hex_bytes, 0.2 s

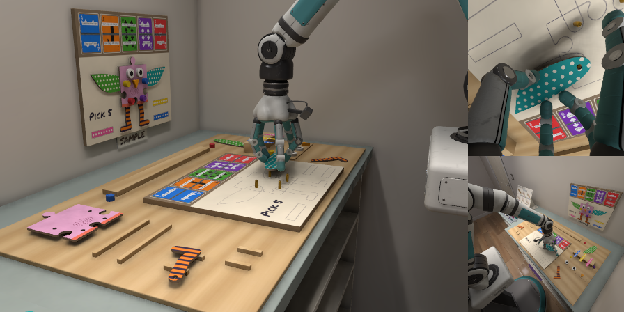R 98 279 1012, 0 100 0, -97 0 26, 37, tips 0 -27 147, 97 -31 141, 15 22 146, -15 22 146, -98 -31 141. Base. Camera 336, 0 27 96, 100 0 0

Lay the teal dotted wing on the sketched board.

80381E8547F580380EDB9800800800800800800800800800800800800800800800800800800
